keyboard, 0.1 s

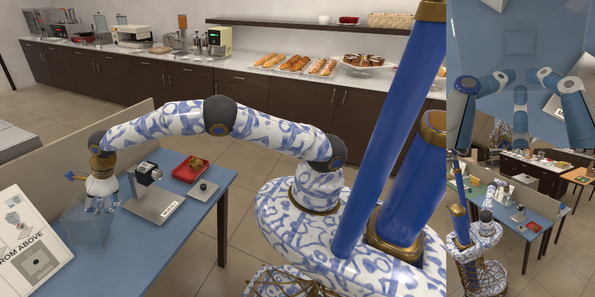R -385 581 554, -27 96 0, 45 13 88, 15, tips 0 -16 146, 13 8 147, -13 7 147. Base. Camera 761, 0 54 84, 100 0 0

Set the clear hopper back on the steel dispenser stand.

> x8 thumb 0 1 0 index -2 -1 0 middle 1 -1 0
